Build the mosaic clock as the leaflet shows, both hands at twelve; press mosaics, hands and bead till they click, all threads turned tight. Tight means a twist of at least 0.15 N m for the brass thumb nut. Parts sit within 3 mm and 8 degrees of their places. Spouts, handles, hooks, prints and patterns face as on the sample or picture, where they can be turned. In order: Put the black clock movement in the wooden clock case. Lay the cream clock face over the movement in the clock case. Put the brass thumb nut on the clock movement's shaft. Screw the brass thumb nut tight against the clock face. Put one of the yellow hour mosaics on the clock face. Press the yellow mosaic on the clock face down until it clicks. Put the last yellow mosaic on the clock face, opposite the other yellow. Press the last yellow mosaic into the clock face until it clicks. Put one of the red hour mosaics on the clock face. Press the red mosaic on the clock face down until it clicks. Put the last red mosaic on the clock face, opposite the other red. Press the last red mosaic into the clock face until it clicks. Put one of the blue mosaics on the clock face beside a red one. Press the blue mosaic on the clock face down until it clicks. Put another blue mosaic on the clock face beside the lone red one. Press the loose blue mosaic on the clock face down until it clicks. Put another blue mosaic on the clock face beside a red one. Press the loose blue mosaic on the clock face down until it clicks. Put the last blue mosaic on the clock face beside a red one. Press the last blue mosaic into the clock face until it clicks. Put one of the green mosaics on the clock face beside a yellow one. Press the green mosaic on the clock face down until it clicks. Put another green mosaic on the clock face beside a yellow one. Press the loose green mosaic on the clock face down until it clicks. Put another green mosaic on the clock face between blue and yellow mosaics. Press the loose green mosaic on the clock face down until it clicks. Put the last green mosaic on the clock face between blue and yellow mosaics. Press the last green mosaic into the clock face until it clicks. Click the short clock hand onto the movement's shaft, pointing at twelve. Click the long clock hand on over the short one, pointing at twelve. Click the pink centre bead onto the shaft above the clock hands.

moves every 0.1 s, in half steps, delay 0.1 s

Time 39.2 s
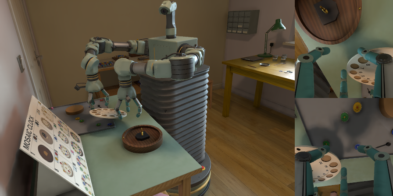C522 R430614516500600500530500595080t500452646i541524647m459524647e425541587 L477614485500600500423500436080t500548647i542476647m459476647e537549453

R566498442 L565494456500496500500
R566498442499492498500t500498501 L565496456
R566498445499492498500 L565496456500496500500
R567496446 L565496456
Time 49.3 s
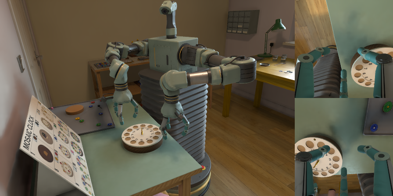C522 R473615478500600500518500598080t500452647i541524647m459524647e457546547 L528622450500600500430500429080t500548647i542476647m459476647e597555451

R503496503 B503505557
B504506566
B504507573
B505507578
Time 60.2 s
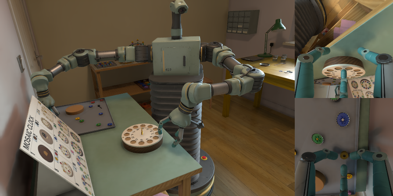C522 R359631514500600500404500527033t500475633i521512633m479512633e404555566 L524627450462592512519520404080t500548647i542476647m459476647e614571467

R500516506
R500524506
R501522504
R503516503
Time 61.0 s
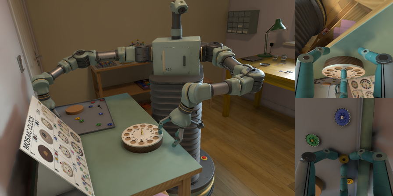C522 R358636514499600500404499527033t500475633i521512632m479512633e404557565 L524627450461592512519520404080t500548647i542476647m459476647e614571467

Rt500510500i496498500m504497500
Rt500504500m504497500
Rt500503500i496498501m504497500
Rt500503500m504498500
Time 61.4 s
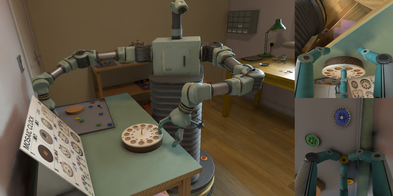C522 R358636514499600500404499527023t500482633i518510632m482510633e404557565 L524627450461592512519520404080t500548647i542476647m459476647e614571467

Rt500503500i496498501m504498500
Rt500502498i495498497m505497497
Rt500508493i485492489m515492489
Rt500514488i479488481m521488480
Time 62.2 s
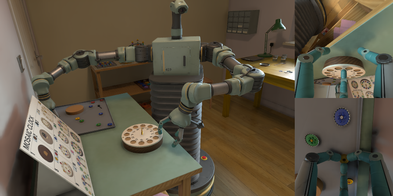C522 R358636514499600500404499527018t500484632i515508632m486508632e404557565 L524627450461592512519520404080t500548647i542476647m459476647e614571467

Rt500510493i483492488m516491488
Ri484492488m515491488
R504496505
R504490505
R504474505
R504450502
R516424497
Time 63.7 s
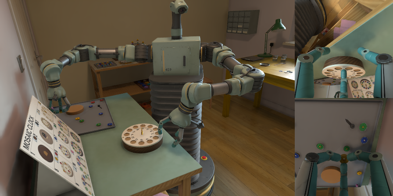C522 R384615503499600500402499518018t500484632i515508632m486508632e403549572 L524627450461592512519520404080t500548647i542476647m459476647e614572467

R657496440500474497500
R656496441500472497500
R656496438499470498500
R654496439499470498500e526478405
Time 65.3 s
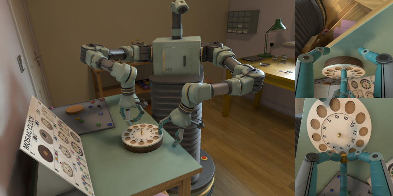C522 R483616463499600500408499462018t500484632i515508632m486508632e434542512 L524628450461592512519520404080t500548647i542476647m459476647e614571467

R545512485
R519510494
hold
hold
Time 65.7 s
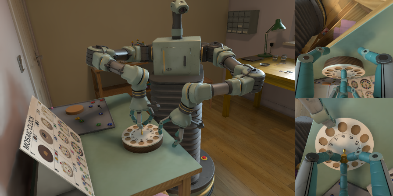C522 R493618459500600500409500459018t500484632i515508632m486508632e442543506 L525627450461592512519520404080t500548647i542476647m459476647e614571467

hold
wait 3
R497498503
hold
hold
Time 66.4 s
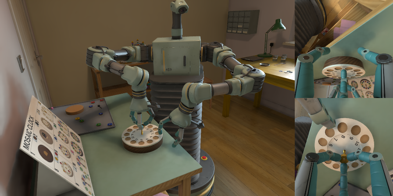C522 R493618459500600500409500459018t500484632i515508632m486508632e441544506 L525627450461592512519520404080t500548647i542476647m459476647e614571467

R500498503
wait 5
R500498503
R500502503
R500506503
R500510503m514490488
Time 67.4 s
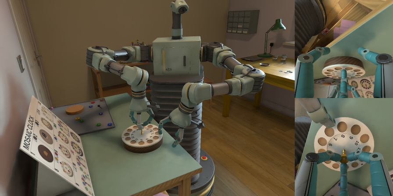C522 R492618460500600500409500459018t500484632i515508632m486508632e441544506 L524627450461592512519520404080t500548647i542476647m459476647e614571467

R500510503
R500510503
R500508503
R500506503
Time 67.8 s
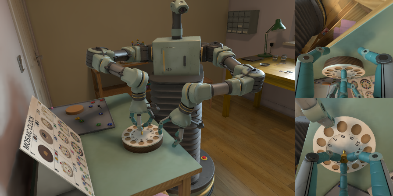C522 R492621460500600500409500459018t500483632i515508632m485508632e441545506 L524627450461592512519520404080t500548647i542476647m459476647e614571467

R501504502
hold
hold
hold
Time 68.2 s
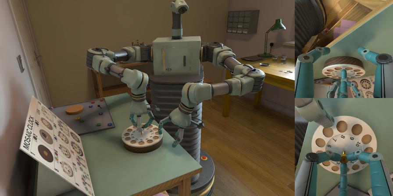C522 R492622460500600500409500459018t500483632i515508632m485508632e441546506 L524627450461592512519520404080t500548647i542476647m459476647e614571467

R500502503 L500500503
R500506503 L500502503
R500516503 L500506503
R500522503 L500510503
R501526502 L498514504
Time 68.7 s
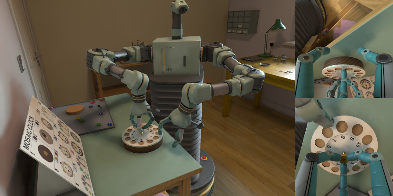C522 R492623460500600500409500459018t500483632i515508632m485508632e441547506 L524628450461592512519520404080t500548647i542476647m459476647e614572467

R501524502 L498514504
R501518502 L498512504
R500512503500506500500 L500508503
R500504503500544500500 L500508503500500500500
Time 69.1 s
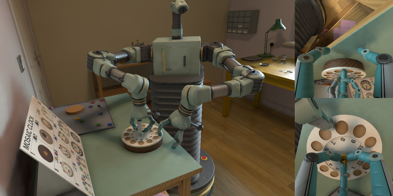C522 R492627460500600500409500459018t500483632i515508632m485508632e441549505 L524630450461591512519520404080t500548647i542476647m458475646e613573467

R500504503500586500500
R500504503500622500500 Lm501501501
R500502503500636500500
R500502503500642500500 Lm502502501
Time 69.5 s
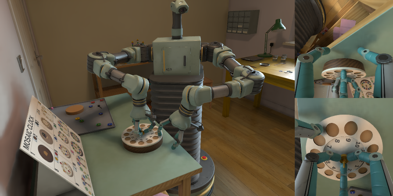C522 R492628460500600500400500493018t500483632i515508632m485508632e441551505 L524630450460591512519521404081t500548647i542476647m457475646e614574467

R500502503500642500500i483493488m514489488
R500502503500644500500
R500502503500644500500 Lm502503501
R500502503502644499500
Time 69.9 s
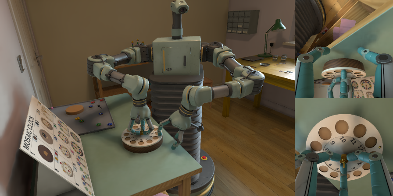C522 R492628460500600500425500566018t500483632i515508632m485508632e440555506 L524630450460591512519521404081t500548647i542476647m457475646e614574467

R500502503502644499500
R500502503502642499500 Lm503503501
R500502503500642500500
R500502503500644500500
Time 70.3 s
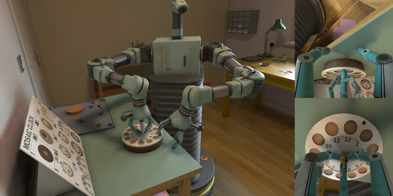C522 R492628460500600500494500600018t500483632i515508632m485508632e440560506 L524630450460591512519521404081t500548647i542476647m458475646e614574467

R500502503500644500500
R500502503500644500500m515490487 Lm503503501
R500502503502644499500
R500502503502644499500
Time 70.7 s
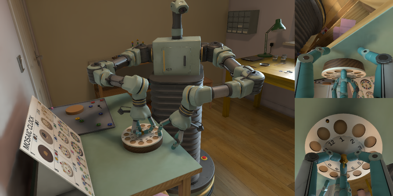C522 R492628460500600500567500574018t500483632i515508632m485507632e439565507 L524630450459591512519521404080t500548647i542476647m458475647e614574467

R500502503502644499500 Lm504504501
R500502503501642502500
R500502503501642502500 Lm504504500
R500502503500644500500t500511494i483492487m516490487e513550502
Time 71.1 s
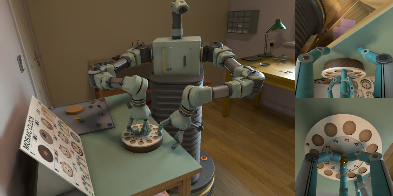C522 R492628460500600500600500504018t500483632i515508631m485507632e440571507 L524630450459591512519521404080t500548647i542476647m458476647e614574467

R500502503500636500500
R500502503500600500500
R501502504502556499500
hold
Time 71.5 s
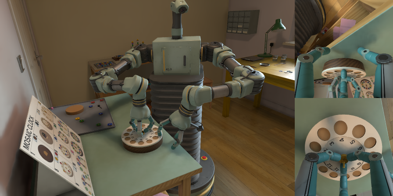C522 R492628459500600500577500436018t500483632i515508631m485508632e441577508 L524630450459591512519521404080t500548647i542476647m458476647e614574467

hold
R500502503500502500500 Lm504504500
hold
Rt500505497i491496494m508494494
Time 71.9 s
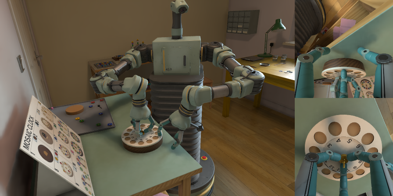C522 R492628460500600500570500429018t500483632i515508632m485508632e441578508 L524630450459591512518521404080t500548647i542476647m458476646e614574467

Rt500499500i499500500m501500500
Rt500498500i501501500m499501500
Rt500497500i503502500m498502500
Rt500496500i504502500m497502500 Lm505504501
Rt500497500
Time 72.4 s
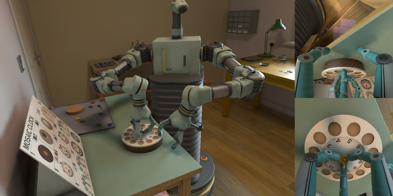C522 R492628460500600500570500429023t500480632i517509631m483509632e441578508 L524630450459591512519521404080t500548647i542476647m458476646e614574467

Ri501501500m498501500
Ri500501500m498501500
R501498502500476500500t500499501i500501501m499501500
R501498502500432500500
R501496502500388500500i501501501
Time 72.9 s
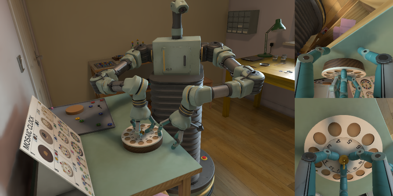C522 R492628460500600500572500430028t500478632i519511632m481510632e441578508 L524630450459591512519521404080t500548647i542476647m458476647e614574467

R498496501500364500500m500501500 Lm506504500
R498496501500354500500
R498498501500352500500
R501498502500350500500
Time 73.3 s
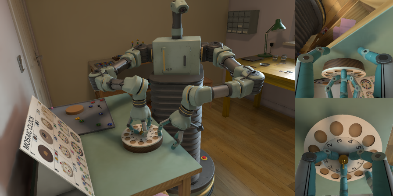C522 R492628460500600500599500490030t500477633i520511633m481511632e440572507 L524630450459591512519521404080t500548647i542476647m458476647e614574467

R501498502500350500500
R501498502500350500500
R501496502500352500500
R500498503500352500500
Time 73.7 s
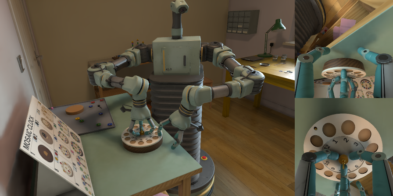C522 R492628460500600500574500567030t500477633i520511633m481511632e440566506 L524630450459591512519521404080t500548647i542476647m458476647e614574467

R501498502500352500500
R498498501500350500500 Lm506504499
R500498500500350500500
R498498501500350500500
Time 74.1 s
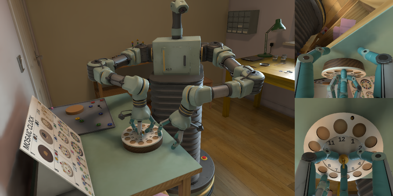C522 R492628460500600500500500600030t500477633i520511633m481511632e440560506 L524630450459591512519521404080t500548647i542476647m458476647e614574467

R501496502500350500500
R500498503500350500500
R501496502500352500500 Lm505504501
R500498503500352500500
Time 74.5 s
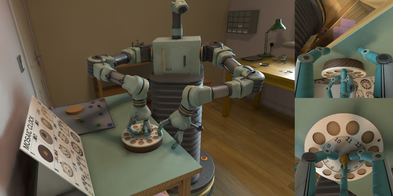C522 R492628460500600500426500567030t500477633i520511633m481511632e441555505 L524630450459591512519521404080t500548647i542476647m459476646e614574467

R501498502500352500500
R500498503500350500500
R498498501500350500500e507486496
R498498501500350500500
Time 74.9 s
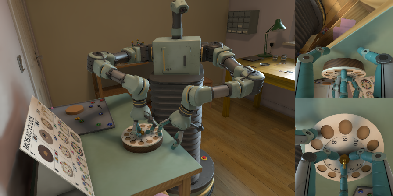C522 R492628460500600500400500490030t500477633i520511633m481511632e441550505 L524630450459591512519521404080t500548647i542476647m458476646e614574467

R501498502500350500500
R501498502500350500500
R501498502500350500500
R500496500500350500500t500505500i496497500m504497500
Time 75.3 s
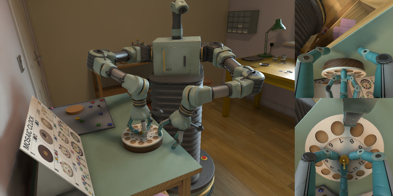C522 R492628460500600500441500420030t500477633i520511633m481511632e442547505 L524630450459591512519521404080t500548647i542476647m458476646e614574467

R498498501500350500500
R498498501500376500500t500505500i495497500m504497500
R500498503500420500500t500504500i496498500m500501500
R500498503500488500500t500502498i495497497m505498497 Lm505504501
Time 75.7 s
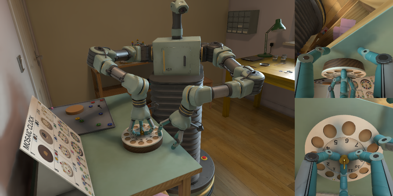C522 R492628460500600500518500402022t500482633i517509633m483509633e443544505 L524630450459591512519521404080t500548647i542476647m458476646e614574467

R501498502500558500500t500509493i485491488m516492489
R500498500500610500500t500511491i483490485m519490486
R500498500500636500500t500510493i484492488m516491488
R500496503500646500500t500511493i483491487m517491487
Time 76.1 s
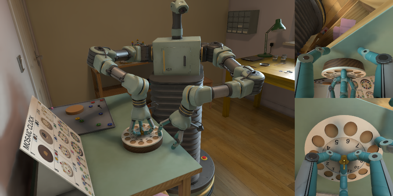C522 R492628460500600500505500400019t500483631i515508632m484508632e443545505 L524630450459591512519521404080t500548647i542476647m459476647e614574467

R500496503500648500500t500512492i482490486m519490486
R500496503500650500500t500513491i481489484m520490484
R500496503500650500500t500512492i482489485m520490485 Lm505504500
R500496503500650500500i483490486m519491486
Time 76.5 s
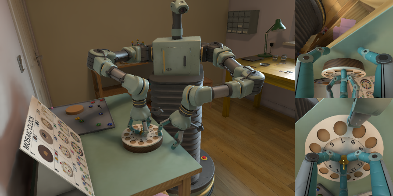C522 R492628460500600500431500428018t500484632i515509632m484508632e442547505 L524630450459591512518521404080t500548647i542476647m458476647e614574467

R500496503500650500500
R500498503500650500500
R500496503500650500500t500511493i483490487m518491487
R500496503500650500500e497532500
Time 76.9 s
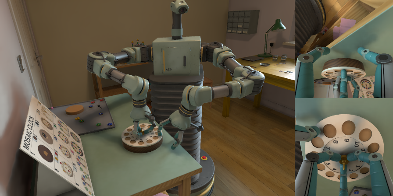C522 R492628460500600500400500503018t500484632i515508632m484508632e441551505 L524630450459591512518521404080t500548647i542476647m458476647e614574467

R500496503500650500500
R500496503500650500500t500510493i484491488m517492488
R501496502500650500500
R501496502500650500500
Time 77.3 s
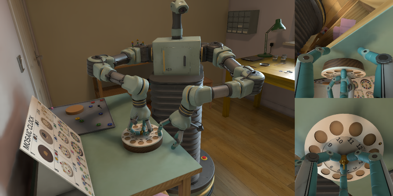C522 R492628460500600500435500576018t500483632i515508632m484508632e440556506 L524630450459591512518521404080t500548647i542476647m458476647e614574467

R501496502500650500500
R501496502500648500500
R501496502500648500500
R501496502500650500500 Lm504504500
